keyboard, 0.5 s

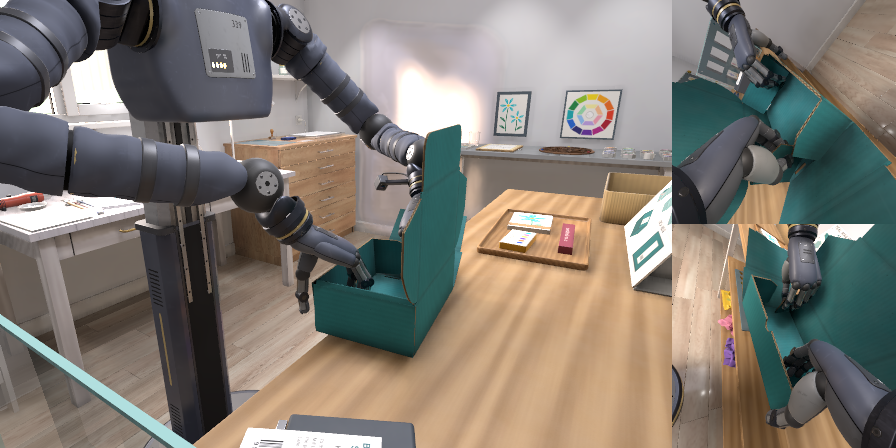R -10 304 587, 1 100 1, 95 -1 30, 56, tips 12 1 124, 21 72 126, 4 73 125, -12 79 122, -27 81 108. L 160 304 708, 26 95 -19, 53 2 85, 0, tips 19 -44 122, 21 -56 126, 4 -52 124, -12 -47 121, -28 -51 110. Base. Camera 1195, 0 29 96, 100 2 0

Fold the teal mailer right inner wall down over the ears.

R> a4 f3 s13 q14 l1 ring 0 -2 0 little 2 -14 -1 L> f14 w4 i2 j1
